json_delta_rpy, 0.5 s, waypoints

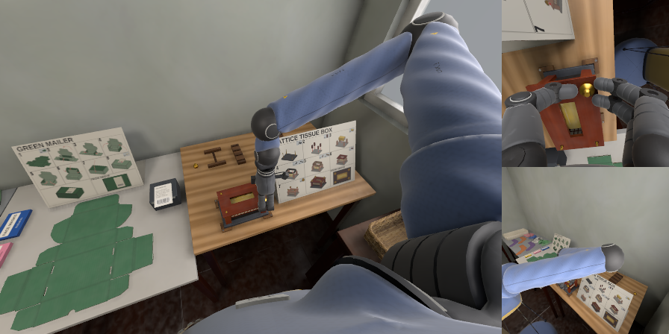R 502 -214 930, 0 0 -100, -97 24 0, 23, tips 0 -24 159, 15 22 160, -15 22 160. Base. Head -19 48. Camera 131 -33 1590, 63 -22 -75, -33 -94 0

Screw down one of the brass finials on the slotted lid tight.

{"arm": {"position": {"x": -1.7, "y": 2.0, "z": -0.2}, "rotation": {"roll": 0.1, "pitch": 0.0, "yaw": 53.2}, "thumb": {"thumb_x": 0.0, "thumb_y": -0.4, "thumb_z": -0.8}, "index": {"index_x": 0.0, "index_y": -0.2, "index_z": -0.1}, "middle": {"middle_x": 0.0, "middle_y": 0.1, "middle_z": -0.1}}}
